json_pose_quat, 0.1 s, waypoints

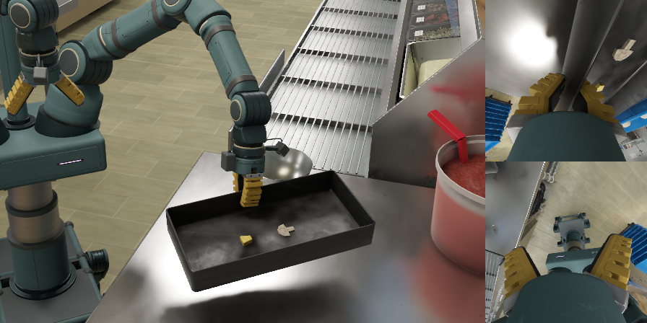R 465 13 341, 0 0 -100, 0 -100 0, 87. L 630 377 139, 20 -11 -97, 98 -5 21, 2. Camera 1659 -149 885, -78 39 -49, 43 90 3
{"right": {"position": [0.465, 0.013, 0.341], "rotation": [0.000, 1.000, 0.000, 0.000], "gripper": 0.087}, "left": {"position": [0.630, 0.377, 0.139], "rotation": [0.111, 0.725, 0.679, 0.036], "gripper": 0.002}}

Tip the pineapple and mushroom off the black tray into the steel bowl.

{"right": {"position": [0.465, 0.012, 0.341]}, "left": {"position": [0.603, 0.403, 0.206], "rotation": [0.053, 0.717, 0.692, 0.064], "gripper": 0.000}}
